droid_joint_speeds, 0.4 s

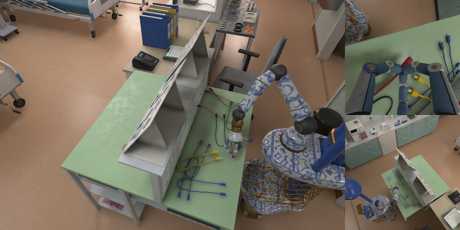R joints 45 53 68 124 -27 34 -9, 402 189 33, -12 54 -84, 75 60 28, 3, tips 0 -9 132, 8 5 129, -8 6 133. Torso joints 467. Base. Camera 532 962 1185, 21 -62 -75, -95 -32 0

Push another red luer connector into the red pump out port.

[0.04, -0.06, 0.05, 0.01, 0.06, 0.00, 0.04, 1.00, 0.000, 0.000, 0.000, 0.000, 0.000, 0.000, 0.000, 0.000, 0.000, 0.000, 0.000, 0.000, 0.000]
